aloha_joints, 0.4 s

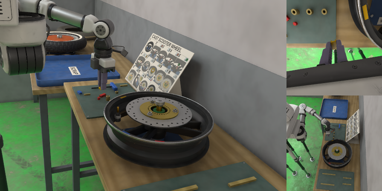R joints -102 107 89 137 78 79 -47, 517 177 132, 0 1 -100, 23 -97 -1, 13. Torso joints 644. Base. Camera 249 -801 541, 38 83 -40, 92 -38 8
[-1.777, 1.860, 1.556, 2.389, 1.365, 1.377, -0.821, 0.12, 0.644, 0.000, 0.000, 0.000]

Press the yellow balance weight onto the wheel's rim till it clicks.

[-1.527, 1.888, 1.518, 2.281, 1.291, 1.408, -1.177, 0.00, 0.643, 0.000, 0.000, 0.000]
